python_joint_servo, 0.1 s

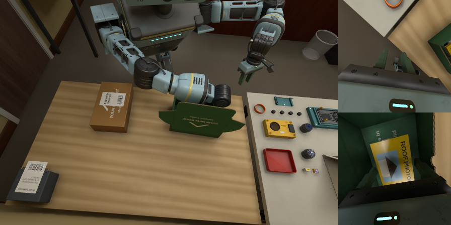R joints 130 -9 -103 52 -77 99 -1, 556 31 44, -13 -24 -96, -88 48 0, 102. L joints 146 63 -101 116 -84 89 -123, 487 311 128, 14 1 -99, 8 -100 0, 36. Torso joints 295. Base. Camera 852 -280 805, -42 22 -88, 37 93 5
right.servo_j([2.267, -0.164, -1.793, 0.906, -1.349, 1.723, -0.022])
right.gripper.move(0.102)
left.servo_j([2.546, 1.098, -1.763, 2.030, -1.471, 1.553, -2.142])
left.gripper.move(0.036)
torso.move(0.295)
base.move(0.000, 0.000, 0.000)

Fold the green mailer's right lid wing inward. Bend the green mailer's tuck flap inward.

right.servo_j([2.306, -0.162, -1.771, 0.904, -1.330, 1.760, -0.025])
left.servo_j([2.546, 1.098, -1.763, 2.031, -1.471, 1.553, -2.141])
